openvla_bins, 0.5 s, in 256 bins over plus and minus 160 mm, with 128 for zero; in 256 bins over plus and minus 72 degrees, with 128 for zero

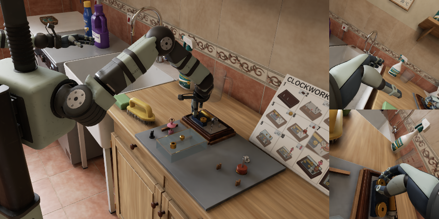R 128 15 1341, -3 86 51, 2 -51 86, 16, tips 14 25 104, 20 52 105, 4 54 106, -9 34 52. L -356 -307 1461, 93 32 -19, -33 47 -82, 81, tips 13 10 103, 18 -89 104, 3 -89 105, -11 -90 102. Base. Camera 761, 3 -86 -51

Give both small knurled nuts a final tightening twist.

128 127 129 127 159 147 1 130 135 123 128 124 127 128 124 126 128 129 126 128 128 128 128 128 128 255 128 128 128 128 128 128 128 128 128 128 128 128 128 128 128
